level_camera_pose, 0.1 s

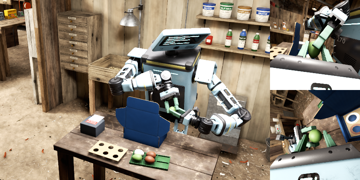R 253 792 1526, 19 72 -67, -67 59 45, 55. L 256 791 1521, -81 -17 55, 56 -1 83, 41. Base. Camera 1032, 2 40 91, 100 -4 0
R563698631519572433433559545055 L564698630419483555556499583041 B500500500

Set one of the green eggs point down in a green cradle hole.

R563699631519572433433559545053 L564698630419483555556499583038
